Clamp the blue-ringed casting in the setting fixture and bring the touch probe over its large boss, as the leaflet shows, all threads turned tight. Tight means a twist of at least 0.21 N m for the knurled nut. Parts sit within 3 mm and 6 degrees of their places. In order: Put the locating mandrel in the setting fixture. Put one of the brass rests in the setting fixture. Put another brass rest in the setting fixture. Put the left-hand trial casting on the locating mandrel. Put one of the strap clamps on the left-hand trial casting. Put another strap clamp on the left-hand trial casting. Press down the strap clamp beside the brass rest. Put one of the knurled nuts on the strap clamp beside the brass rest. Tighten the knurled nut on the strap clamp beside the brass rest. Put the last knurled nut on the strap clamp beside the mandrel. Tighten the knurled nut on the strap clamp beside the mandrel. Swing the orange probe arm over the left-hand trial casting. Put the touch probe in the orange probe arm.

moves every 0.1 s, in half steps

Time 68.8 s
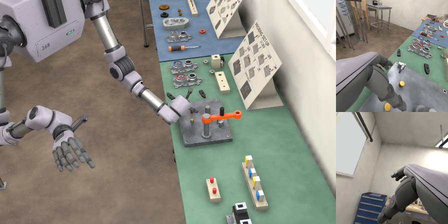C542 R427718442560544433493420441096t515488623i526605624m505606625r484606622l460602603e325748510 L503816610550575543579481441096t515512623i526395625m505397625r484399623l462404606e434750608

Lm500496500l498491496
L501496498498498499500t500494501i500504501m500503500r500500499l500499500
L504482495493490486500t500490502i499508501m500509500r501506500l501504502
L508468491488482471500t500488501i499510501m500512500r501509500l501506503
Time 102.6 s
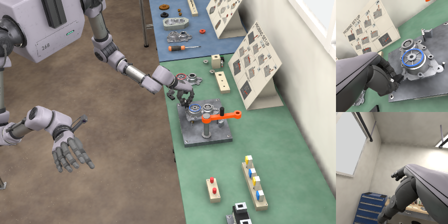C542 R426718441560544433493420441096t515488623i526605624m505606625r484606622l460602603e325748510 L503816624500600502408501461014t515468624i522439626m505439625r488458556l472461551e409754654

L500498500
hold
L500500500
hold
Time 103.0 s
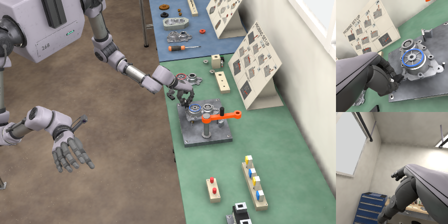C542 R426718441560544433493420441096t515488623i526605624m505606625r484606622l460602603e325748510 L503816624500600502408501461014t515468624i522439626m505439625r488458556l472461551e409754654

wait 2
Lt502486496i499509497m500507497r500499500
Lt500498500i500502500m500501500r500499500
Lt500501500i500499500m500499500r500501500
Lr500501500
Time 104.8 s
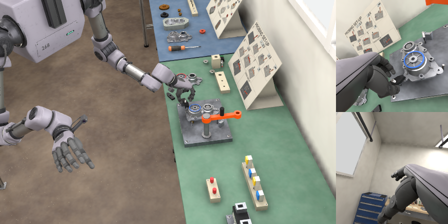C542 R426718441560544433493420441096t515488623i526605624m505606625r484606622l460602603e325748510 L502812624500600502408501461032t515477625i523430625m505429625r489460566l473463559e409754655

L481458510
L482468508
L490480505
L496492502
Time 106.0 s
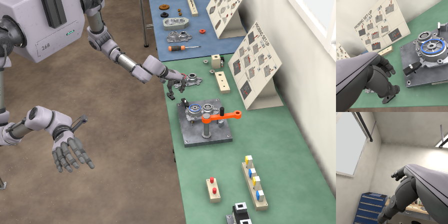C542 R426718441560544433493420441096t515488623i526605624m505606625r484606622l460602603e325748510 L490810639501600501410501456032t515477625i523430625m505429625r489460566l473463559e401748670

L445536588497488500500
L450532581500488500500
L458528570500490500500
L471522549500494500500
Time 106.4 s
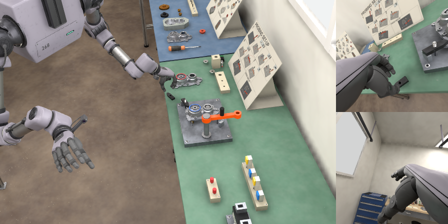C542 R426718441560544433493420441096t515488623i526605624m505606625r484606622l460602603e325748510 L480817656500600500414500449032t515477625i523430625m505429625r489460566l473463559e396738684

L481514531500496500500
L491506513
hold
L500500500
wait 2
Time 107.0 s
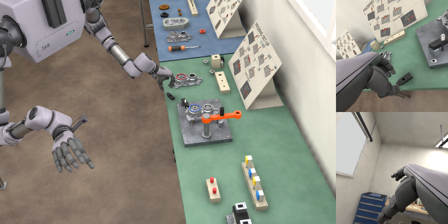C542 R426718441560544433493419441096t515488623i526605624m505606625r484606622l460602603e325748510 L479818658500600500415500448032t515477625i523430625m505429625r489460566l473463559e395736686

hold
L510518495500498500500
L519534493499496502500
L518542492
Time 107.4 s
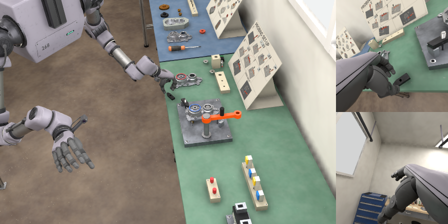C542 R426718441560544433493419441096t515488623i526605624m505606625r484606622l460602603e325748510 L481823657500600500416500446032t515477625i523430625m505429625r489460566l473463559e396739683

L512540495500498500500
L505534497
L503526500
L499514502
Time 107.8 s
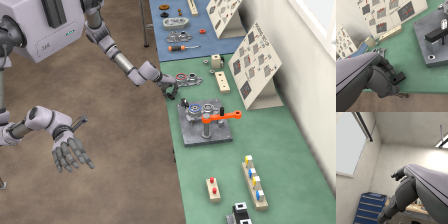C542 R426718441560544433493420441096t515488623i526605624m505606625r484606622l460602603e325748510 L482830657500600500416500446032t515477625i523430625m505429625r489460566l473463559e398743678

L500504500
hold
Lt500501499
Lt500497499i500501500m500502500
Lt500494500i500505500m500505500
Lt500496500m500505500
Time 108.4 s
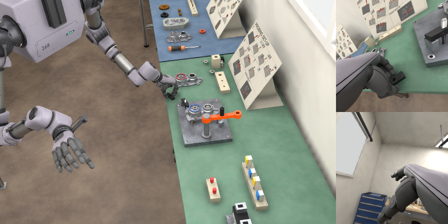C542 R426718441560544433493420441096t515488623i526605624m505606625r484606622l460602603e325748510 L482830657500600500416500446028t515474624i522431625m505431625r489460566l473463559e398743677

Lt500496500i500505500m500505500
Lt500496500i500505500m500505500
Li500505500m500505500
Lt500496500i500505500m500505500
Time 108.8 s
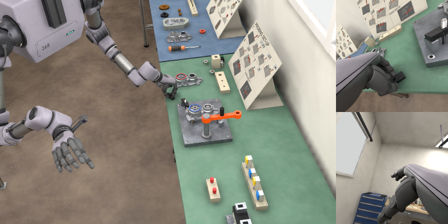C542 R426718441560544433493420441096t515488623i526605624m505606625r484606622l460602603e325748510 L482830657500600500416500446018t515470625i522437625m505437626r489460566l473463559e398743677

Lt500496499i500502499m500502499
Lt501486496i500506498m500505497r500500498l500500499
Lt503477491i499510496m500509495r500500497l500500497
Lt503475491i499512496m500511495
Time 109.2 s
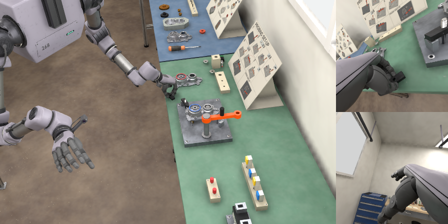C542 R426718441560544433493420441096t515488623i526605624m505606625r484606622l460602603e325748510 L482830657500600500416500446015t515468624i522438625m505438625r489460563l473463557e398743677

Lt503476491i499513496m500512495r500500497
Lr500500497l500500498
Ll500500498
Lm500512495r500500497l500500498
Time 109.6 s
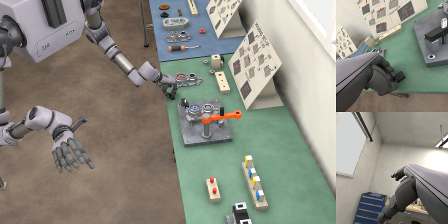C542 R426718441560544433493420441096t515488623i526605624m505606625r484606622l460602603e325748510 L482830657500600500416500446014t515468624i522438625m505438625r489460560l473463555e398743677

L500496500l500499498
L500476500
L504452498500498500500i499513495r500499498l500499498
L526436485501496498500
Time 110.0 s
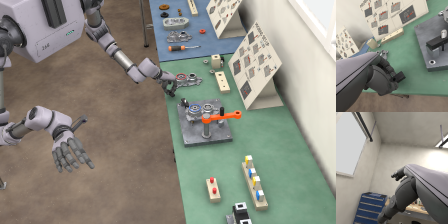C542 R426718441560544433493420441096t515488623i526605624m505606625r484606622l460602603e325748510 L483823657500600500417500445014t515468624i522438625m505439625r488459558l473462552e397741680

L553432466503494497500
L578436443503490497500r500499499l500499499
L590448433503488497500
L594458422503490497500
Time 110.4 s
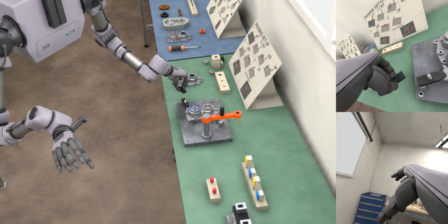C542 R426718441559544433493419441096t515488623i526605624m505606625r484606622l460602603e325748510 L500810644503600502421503439014t515468624i522439625m505439625r488458556l472461551e408746673

L592462416501492498500r500499499l500499499
L589466410500492500500
L583472408500492500500
L581478401500494500500
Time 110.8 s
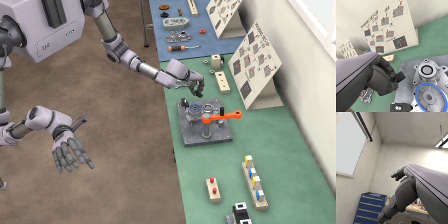C542 R426718441559544433493419441096t515488623i526605624m505606625r484606622l460602603e325748510 L519804625502600502424503435014t515468624i522439625m505439625r488457556l472460550e424754650

L575482398499496502500
L571486397497498503500
L568492397
L560500404497500500500
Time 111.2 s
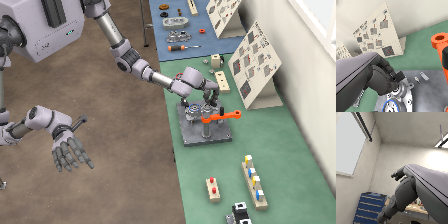C542 R426718441559544433493419441096t515488623i526605624m505606625r484606622l460602603e325748510 L534802602500600501425501434014t515468624i522439625m505439625r488457556l472460550e440751624

L546508423497500500500
L525520459
L508528488
L499520502500500500500
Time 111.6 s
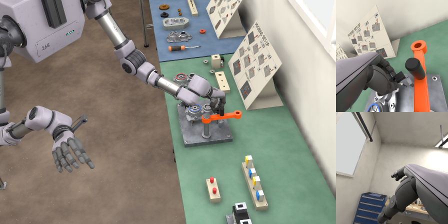C542 R426718441560544433493419441096t515488623i526605624m505606625r484606622l460602603e325748510 L539806594500600500425500433014t515468624i522439625m505439625r488457556l472460550e447746613

hold
hold
hold
L499502502
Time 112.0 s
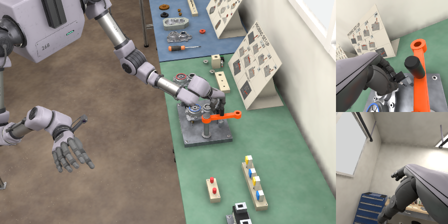C542 R426718441560544433493420441096t515488623i526605624m505606625r484606622l460602603e325748510 L539806594500600500425500434014t515468624i522439625m505439625r488457556l472460550e447746613

L500504500
L500506500498502499500
L501508498
L500508500
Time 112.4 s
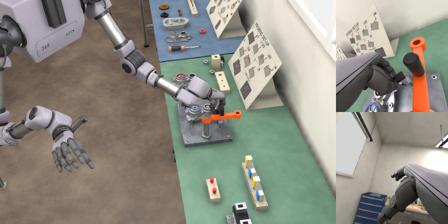C542 R426718441560544433493420441096t515488623i526605624m505606625r484606622l460602603e325748510 L539808594500600499425500434014t515468624i522439625m505439625r488457556l472460550e447746613

L501506498501500498500
L500508500
L500508500
L500506500
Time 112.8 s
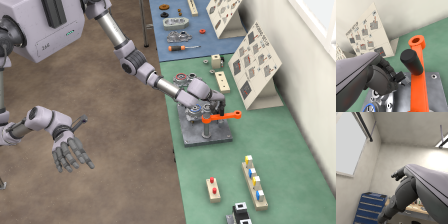C542 R426718441560544433493420441096t515488623i526605624m505606625r484606622l460602603e325748510 L539810594501600500425501434014t515468624i522439625m505439625r488457556l472460550e447746613

L500506500
L500506500
L500508500
L500508500
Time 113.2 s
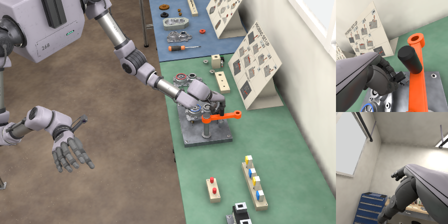C542 R426718441560544433493420441096t515488623i526605624m505606625r484606622l460602603e325748510 L539811594501600500425501434014t515468624i522439625m505439625r488457556l472460550e447746613

L500510500
L500510500
L500510500
L500508500
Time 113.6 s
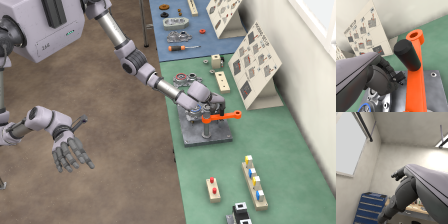C542 R426718441560544433493419441096t515488623i526605624m505606625r484606622l460602603e325748510 L539814594501600500425501434014t515468624i522439625m505439625r488457556l472460550e448745612

L500508500
L500510500
L500510500
L500508500
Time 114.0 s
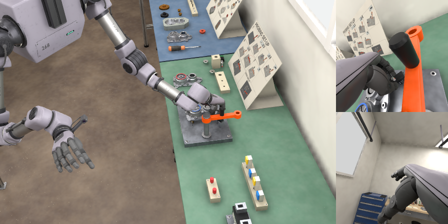C542 R426718441560544433493420441096t515488623i526605624m505606625r484606622l460602603e325748510 L539816594501600500425501434014t515468624i522439625m505439625r488457556l472460550e448745612

L500508500
L500508500
L500506500
hold
L500500500
hold
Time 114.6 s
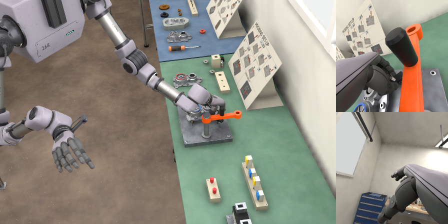C542 R426718441560544433493420441096t515488623i526605624m505606625r484606622l460602603e325748510 L539817594501600500425501434016t515469624i522438625m505438625r488457556l472460550e449745611

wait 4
Lt502479492i499511496m500509496
Lt501491498i500504499m500504499
Lt500501500i500499500m500499500
hold
Li500499500
Lt500501500m500499500
Lt500502500i500498500m500498500
Lt500506500i501494500m500493500r500501502l500501502
Lt500507500i501493500m500493500r500501505l501502505
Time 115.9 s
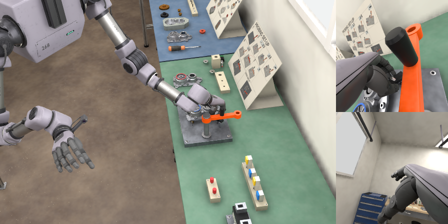C542 R426718441560544433493420441096t515488623i526605624m505606625r484606622l460602603e325748510 L539817594501600500425501434026t515474624i522433625m505433625r488458557l472460551e449745611

Lt500505500r500502508l501502506
Lr500502506l500502505
Lr500501505l500501504
hold
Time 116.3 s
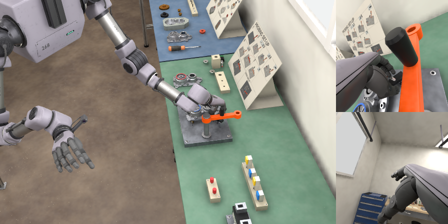C542 R426718441560544433493420441096t515488623i526605624m505606625r484606622l460602603e325748510 L539817594501600500425501434033t514477624i523429625m505429625r489460564l473463558e449745611

L500488500r500500502l500500502
L499472502
L495460506
L491456511
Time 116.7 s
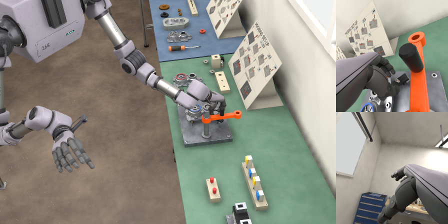C542 R426718441560544433493420441096t515488623i526605624m505606625r484606622l460602603e325748510 L538810595501600500425501434033t514477624i523429625m505429625r489460566l473463559e447746613

L490462512
L492472509500502500500
L496486505
hold
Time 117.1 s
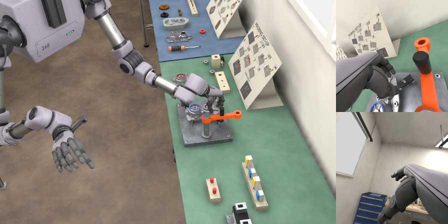C542 R426718441560544433493420441096t515488623i526605624m505606625r484606622l460602603e325748510 L537805597501600500424501435033t514477624i523429625m505429625r489460566l473463559e444748617

hold
L481494513
L459488528500502500500
L432486547
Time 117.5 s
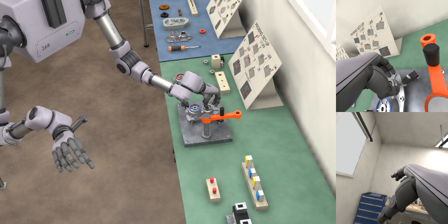C542 R426718441560544433493420441096t515488623i526605624m505606625r484606622l460602603e325748510 L531803601501600500424501436033t514477624i523429625m505429625r489460566l473463559e439751621

L418484558502504501500
L407488565502506501500
L400496569502508501500
L397508572502508501500
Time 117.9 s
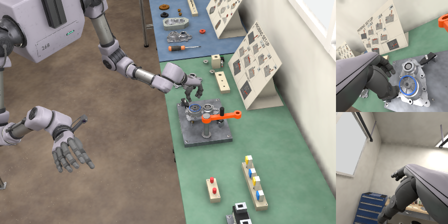C542 R426718441560544433493420441096t515488623i526605624m505606625r484606622l460602603e325748510 L510801615501600501421501439033t514477624i523429625m505429625r489460566l473463559e421756638

L402518571499508502500
L418530558499506502500
L434538546500506503500
L463538524
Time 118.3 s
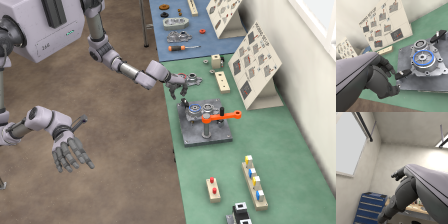C542 R426718441560544433493420441096t515488623i526605624m505606625r484606622l460602603e325748510 L493808627500600500418500443033t514477624i523429625m505429625r489460566l473463559e403754654

L488532508
L500520500
hold
hold
hold
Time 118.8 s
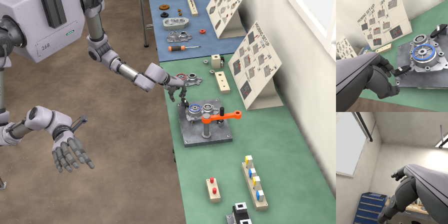C542 R426718441560544433493420441096t515488623i526605624m505606625r484606622l460602603e325748510 L493811627500600500418500443033t514477624i523429625m505429625r489460566l473463559e402754655

L500502500
L502504501
L503506500
L503506500498502499500
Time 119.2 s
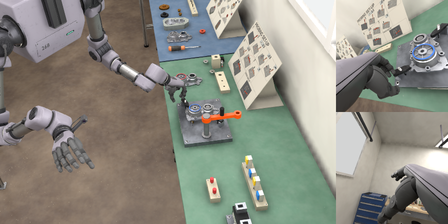C542 R426718441560544433493420441096t515488623i526605624m505606625r484606622l460602603e325748510 L493812627500600500418500443033t514477624i523429625m505429625r489460566l473463559e402754654

L501506498
L500506500
L500506500
L500508500
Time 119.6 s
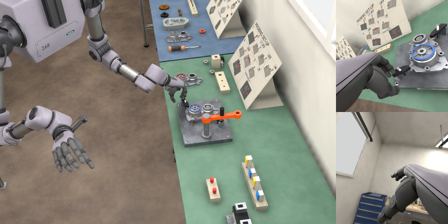C542 R426718441560544433493420441096t515488623i526605624m505606625r484606622l460602603e325748510 L494813627501600500417500444033t514477624i523430625m505429625r489460566l473463559e402754655

L499510502
L497500500
hold
hold
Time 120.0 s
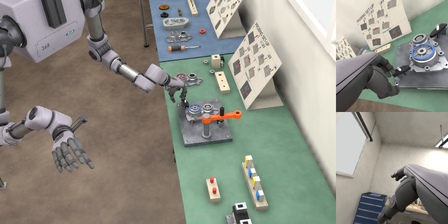C542 R426718441560544433493420441096t515488623i526605624m505606625r484606622l460602603e325748510 L493813627501600500417500444033t514477624i523430625m505429625r489460566l473463559e402754655

hold
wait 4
L500504500
hold
L500504500i500499501
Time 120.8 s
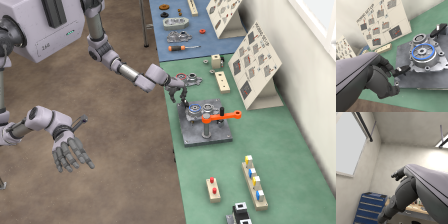C542 R426718441560544433493420441096t515488623i526605624m505606625r484606622l460602603e325748510 L494813627501600500417500444033t514477624i523430625m505429625r489460566l473463559e402754655

L502504501
hold
L502504501i500497501
L502504501
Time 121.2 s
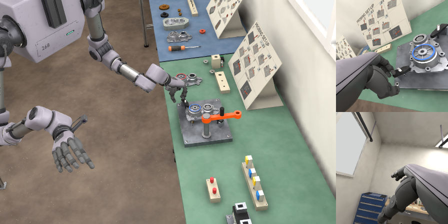C542 R426718441560544433493420441096t515488623i526605624m505606625r484606622l460602603e325748510 L494813628501600500417500444032t514477624i522431626m505429625r489460566l473463559e403753655

L502504501i500496500
hold
Li500496500
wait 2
L500498500
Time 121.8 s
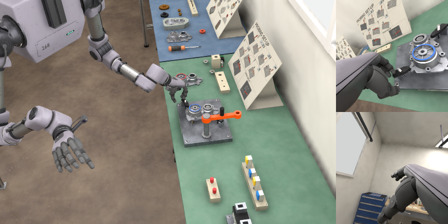C542 R426718441560544433493420441096t515488623i526605624m505606625r484606622l460602603e325748510 L494813628501600500417500444033t514477624i523429625m505429625r489460566l473463559e403753655

L497496500
L494496500502500501500
L491496498i500502500
L491496495
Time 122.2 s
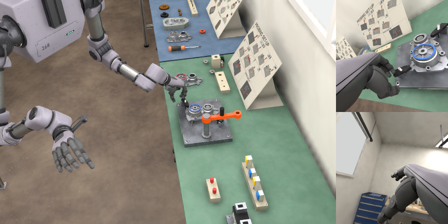C542 R426718441560544433493420441096t515488623i526605624m505606625r484606622l460602603e325748510 L493812628500600500417500444034t514477624i523427626m505429625r489460566l473463559e402753655

L490498496
L490500496
L490502496
L491502495
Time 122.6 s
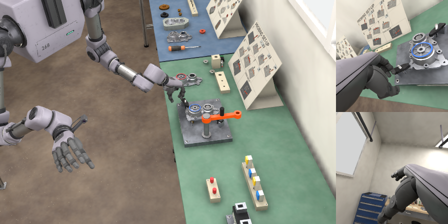C542 R426718441560544433493419441096t515488623i526605624m505606625r484606622l460602603e325748510 L491812627500600500417500444033t514478624i523429625m505429625r489460566l473463559e400754654

L493504496
hold
L502504501
L505504504
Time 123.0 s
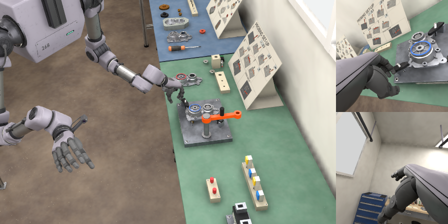C542 R426718441560544433493420441096t515488623i526605624m505606625r484606622l460602603e325748510 L490813626500600500417500444033t514478624i523429625m505429625r489460566l473463559e399754653

L506506502
L506506502
L506504502
L506504502
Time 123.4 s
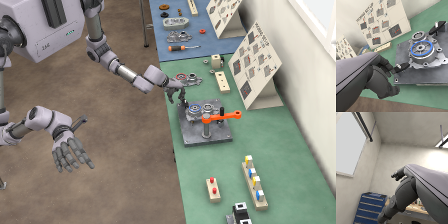C542 R426718441560544433493420441096t515488623i526605624m505606625r484606622l460602603e325748510 L491814627500600500417500444033t514478624i523430625m505429625r489460566l473463559e401754654

L506506502
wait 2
L502504501i500496501
Li500495501
hold
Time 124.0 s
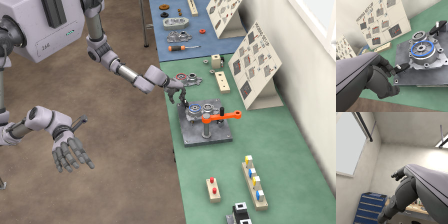C542 R426718441560544433493420441096t515488623i526605624m505606625r484606622l460602603e325748510 L492815627500600500417500444031t514478624i522433625m505429625r489460566l473463559e401754654

L500502500i501493501
hold
L502496501t501502500i501489501m500498500
L502482501i501489501
L506470511500498503500i501489501m500498500
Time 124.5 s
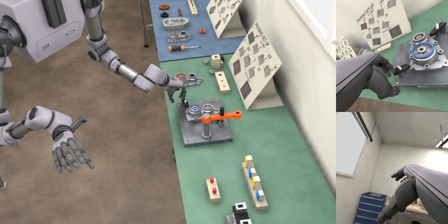C542 R426718441560544433493420441096t515488623i526605624m505606625r484606622l460602603e325748510 L492812628500600500417500444038t515479624i523423626m505428625r489460566l473463559e401754655

L516472533500494506500i500499500
L524482552499492510500i500504500
L525490559499492510500
L522496551501494508500i500503500
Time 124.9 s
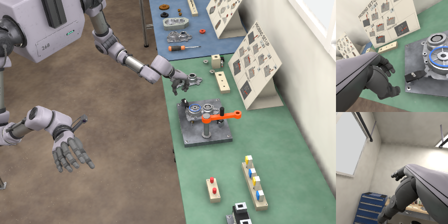C542 R426718441560544433493420441096t515488623i526605624m505606625r484606622l460602603e325748510 L497809638494600500421495439038t515479624i523426626m505427625r489460566l473463559e409750665

L515500537500496506500
L510500522500496503500i500501500
hold
L502500501
